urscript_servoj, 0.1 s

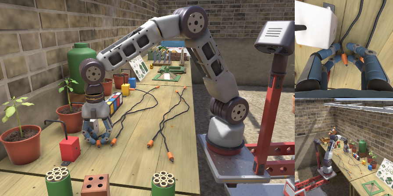R joints -20 27 91 -2 62 -162, 863 193 17, 0 -4 -100, -100 -6 0, 15, tips 19 -16 146, 18 14 146, -18 16 146, -18 -15 146. Torso joints 196. Base. Camera 686 881 409, 0 -95 -33, -100 1 -1
servoj([-0.3556, 0.4793, 1.5962, -0.0388, 1.0797, -2.8239])
rq_move(225)
set_thumb([0.019, -0.016, 0.146])
set_index([0.018, 0.014, 0.146])
set_middle([-0.018, 0.016, 0.146])
set_ring([-0.018, -0.015, 0.146])
set_torso([0.196])
set_base([0.000, 0.000, 0.0000])

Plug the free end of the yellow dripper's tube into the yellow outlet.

servoj([-0.3550, 0.4826, 1.5936, -0.0403, 1.0757, -2.9197])
rq_move(219)
set_thumb([0.019, -0.017, 0.147])
set_index([0.018, 0.017, 0.147])
set_middle([-0.018, 0.017, 0.147])
set_ring([-0.018, -0.017, 0.147])
set_base([0.000, 0.000, -0.0001])
